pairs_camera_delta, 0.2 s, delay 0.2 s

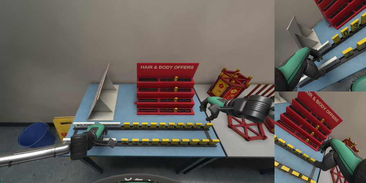R 329 108 538, 0 69 73, 0 -73 69, 35, tips 15 22 124, 23 72 125, 6 72 125, -10 40 66, -21 39 60. L -176 240 582, 0 70 72, -1 72 -70, 35, tips 15 -22 124, 24 -72 125, 6 -72 125, -10 -40 66, -21 -39 60. Base. Head 0 46. Camera 668, 0 -69 -72

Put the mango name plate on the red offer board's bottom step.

R: position x=+0 y=+0 z=+0 grip=-1 thumb thumb_x=+0 thumb_y=+0 thumb_z=+0 middle middle_x=+1 middle_y=+0 middle_z=+0 ring ring_x=+0 ring_y=+0 ring_z=+0 little little_x=+0 little_y=+0 little_z=+1 | L: position x=+0 y=+4 z=+4 rotation rx=+0.0 ry=+0.2 rz=+0.2 thumb thumb_x=+0 thumb_y=-1 thumb_z=+0 index index_x=+0 index_y=+1 index_z=+0 middle middle_x=+0 middle_y=+2 middle_z=+0 ring ring_x=+0 ring_y=+0 ring_z=+1 little little_x=+0 little_y=+0 little_z=+0 | base forward=+0 left=+0 turn_left=+0.0
